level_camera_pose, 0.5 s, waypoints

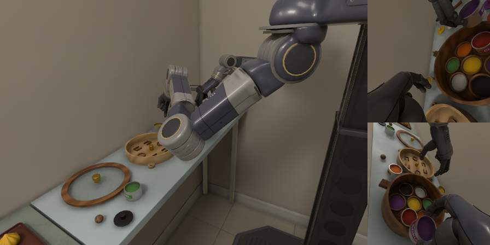R 100 331 970, 0 100 0, -96 0 -29, 43, tips 15 15 124, 24 73 126, 6 73 125, -10 42 56, -22 41 51. L -87 333 838, -27 96 -4, 13 0 -99, 73, tips 15 -3 124, 24 -91 126, 6 -91 125, -10 -40 66, -21 -39 60. Base. Camera 448, -2 39 92, 100 5 0
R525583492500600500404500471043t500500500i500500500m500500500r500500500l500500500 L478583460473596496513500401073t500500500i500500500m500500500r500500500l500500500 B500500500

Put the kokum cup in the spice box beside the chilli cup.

R518589471500600500419499441029t502518497i499488498m500493498r500502499 L478583460473596496513500401072r499500500
